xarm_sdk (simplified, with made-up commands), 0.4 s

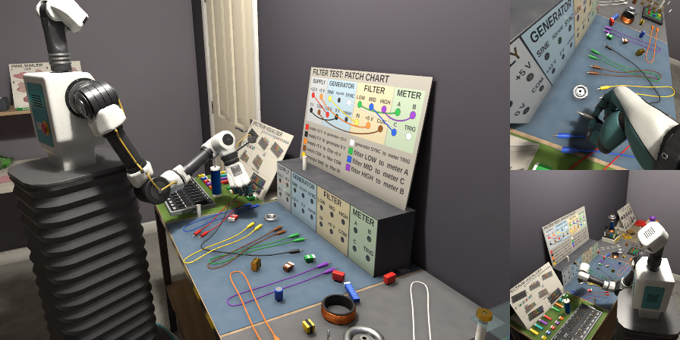R 453 -364 88, 40 12 -91, -43 -85 -31, 1, tips 19 33 107, 19 53 109, 6 45 62, -10 44 55, -22 42 50. Base. Camera -493 -1337 637, 68 67 -32, 69 -72 -3
arm.set_servo_cartesian([453.3, -364.5, 87.9, -161.3, -17.0, -32.2])
arm.set_gripper_position(11)
arm.move_thumb(19.0, 33.2, 107.3)
arm.move_index(18.7, 53.5, 109.1)
arm.move_middle(6.4, 45.4, 62.1)
arm.move_ring(-10.4, 43.7, 55.1)
arm.move_little(-22.4, 42.2, 50.3)
base.move(0.0, 0.0, 0.0)

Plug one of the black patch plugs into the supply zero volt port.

arm.set_servo_cartesian([464.7, -333.7, 93.4, -158.9, -16.9, -28.6])
arm.set_gripper_position(0)
arm.move_thumb(19.0, 42.4, 101.1)
arm.move_index(21.8, 40.3, 100.8)
arm.move_middle(6.3, 45.4, 62.0)
arm.move_ring(-10.8, 43.2, 55.7)
arm.move_little(-21.4, 42.1, 50.6)
base.move(0.0, 0.2, 0.0)
